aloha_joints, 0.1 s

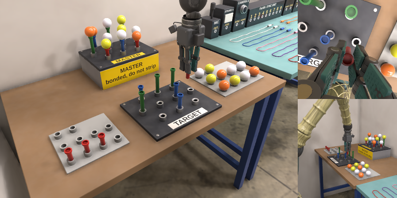R joints 152 22 18 119 -39 -45 54, 636 -201 134, 0 1 -100, -29 -96 -1, 17. Torso joints 508. Camera 257 475 514, 54 -63 -56, -78 -63 -4
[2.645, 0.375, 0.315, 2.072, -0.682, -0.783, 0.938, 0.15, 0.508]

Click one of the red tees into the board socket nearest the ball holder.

[2.621, 0.385, 0.272, 2.087, -0.723, -0.739, 0.935, 0.00, 0.509]
